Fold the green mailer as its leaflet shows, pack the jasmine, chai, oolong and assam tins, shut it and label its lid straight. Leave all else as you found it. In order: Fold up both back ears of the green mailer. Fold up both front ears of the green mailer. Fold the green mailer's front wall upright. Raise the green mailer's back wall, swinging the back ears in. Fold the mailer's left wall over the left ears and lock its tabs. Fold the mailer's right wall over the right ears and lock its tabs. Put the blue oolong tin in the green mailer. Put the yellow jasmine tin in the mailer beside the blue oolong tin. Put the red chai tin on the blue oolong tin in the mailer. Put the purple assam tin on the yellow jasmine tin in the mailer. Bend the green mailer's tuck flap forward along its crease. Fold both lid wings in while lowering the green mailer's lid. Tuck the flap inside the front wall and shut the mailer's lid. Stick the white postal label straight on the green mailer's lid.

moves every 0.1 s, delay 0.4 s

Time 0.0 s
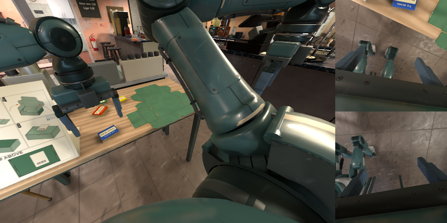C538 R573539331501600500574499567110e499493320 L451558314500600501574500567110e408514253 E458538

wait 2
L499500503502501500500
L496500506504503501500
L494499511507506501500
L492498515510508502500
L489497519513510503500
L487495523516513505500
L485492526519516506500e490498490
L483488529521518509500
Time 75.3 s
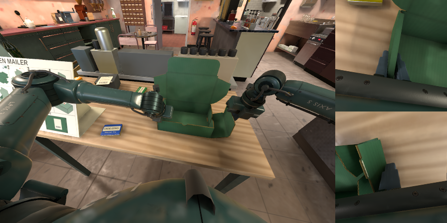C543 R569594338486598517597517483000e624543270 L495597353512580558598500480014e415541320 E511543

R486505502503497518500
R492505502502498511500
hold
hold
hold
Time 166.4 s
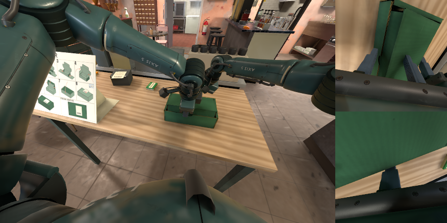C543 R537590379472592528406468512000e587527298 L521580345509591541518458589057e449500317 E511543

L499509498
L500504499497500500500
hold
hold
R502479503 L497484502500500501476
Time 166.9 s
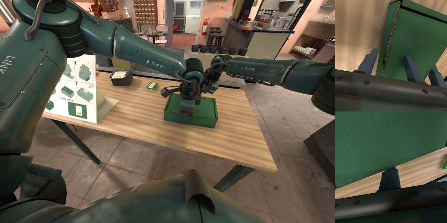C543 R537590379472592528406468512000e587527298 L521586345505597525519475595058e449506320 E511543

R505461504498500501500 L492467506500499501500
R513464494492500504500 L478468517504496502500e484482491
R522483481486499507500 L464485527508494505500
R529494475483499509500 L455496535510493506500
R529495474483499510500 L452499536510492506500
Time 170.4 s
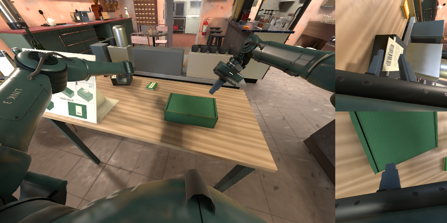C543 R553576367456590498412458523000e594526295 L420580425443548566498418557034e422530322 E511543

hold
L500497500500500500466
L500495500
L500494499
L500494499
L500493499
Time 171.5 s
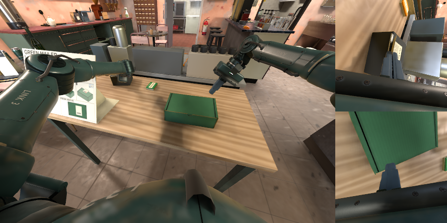C543 R553576367456590498412458523000e594526295 L420579427444548567498418557000e425532323 E511543

L500499500
L500495501
L500490502
L500485504
L500484506
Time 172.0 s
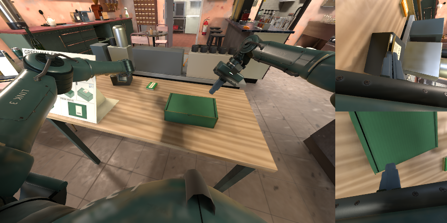C543 R553576367456590498412458523000e594526295 L420578427443548567498418557000e425532323 E511543

L499483509
L500482509
L500477507
L500472504
L500468500
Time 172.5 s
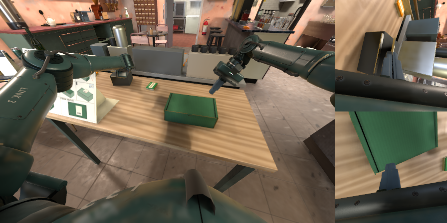C543 R553576367456590498412458523000e594526295 L420572429443548567498418558000e426530323 E511543

L501468497
L500478497
hold
hold
hold
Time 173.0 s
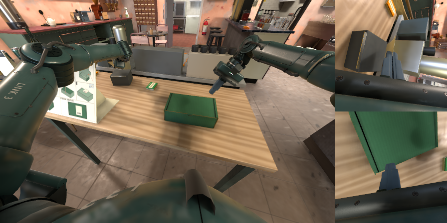C543 R553576367456590498412458523000e594526295 L420559431444548567498418557000e428526324 E511543

hold
hold
R499500500 L517500485500501500500
R498500499 L535500470500503500500e483479490
R497500499 L544499463501505500500
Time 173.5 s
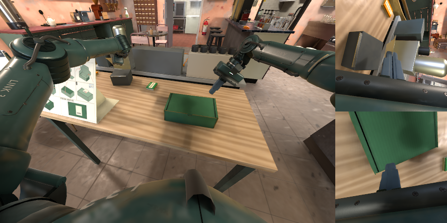C543 R553576367456590498412458523000e594526295 L420555431444548567498418557000e428523323 E511543

R497500499 L544500463500504500500
R497501500 L544502464500504500500
R498500500 L544501463500504500500
R498500500 L544500462500505500500
R497500500 L544500463499504500500
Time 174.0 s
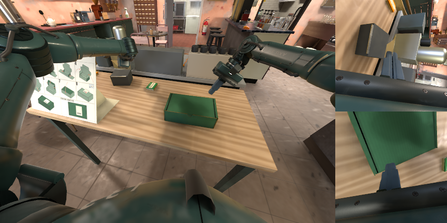C543 R552576367456590498412458523000e594526295 L434555419447548570501418557000e422517320 E511543

R497500500 L545500463499504499500e513489500
R497500500 L546501463500504499500e515489500
R497500499 L545501463500504500500
R497500499 L545501463500504500500
R498500500 L545500464500505500500
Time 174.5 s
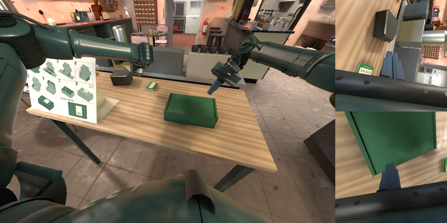C543 R551576367456590498412458523000e594526295 L456556400452548574506418557000e422512318 E511543

R497500500 L545501465500505500500
R497500500 L546502467499504500500
R497500499500501500500 L547503470499503500500
L549503472500502500500
R498500500 L551503474
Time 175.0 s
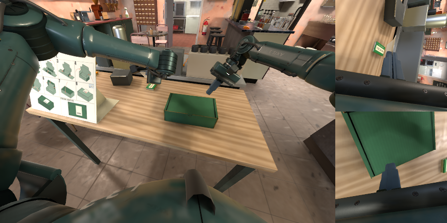C543 R549576366456590498412458523000e594526295 L480556381459548578510418556000e432508319 E511543

R497500500 L552504477e552497493
L553504480e555494487
R497500499 L554503481e553501486
R497500499 L553505482e550511487
R497500500 L547508484e544514487
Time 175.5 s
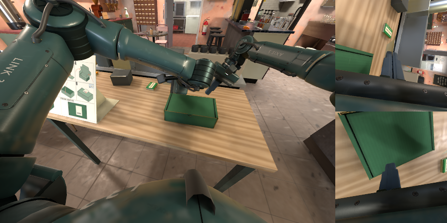C543 R548576366456590498413458524000e594526295 L505557366462548579512418556000e452508320 E511543

R498499500 L538509487
R497500500 L523514492
R497500499 L509518496
R497500500 L500519498500501499500
R498500500 L498517496
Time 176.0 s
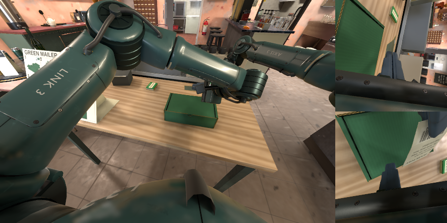C543 R546576366456590498413458524000e593526295 L531560357461548579512418556000e479510313 E511543

R497500500 L498516494
R497500499 L499515492
R495501498 L498514492
R493502497 L498514492
R487506493 L498514494
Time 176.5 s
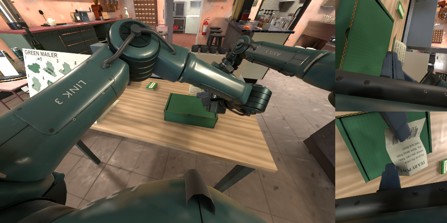C543 R545576366456590498413458524000e593525295 L534569354462548579512418556000e485516312 E511543

R483510490 L499513495
R484513491 L499510497
R488514494e500501500 L500506498
R494516497 L500503499
R498515499
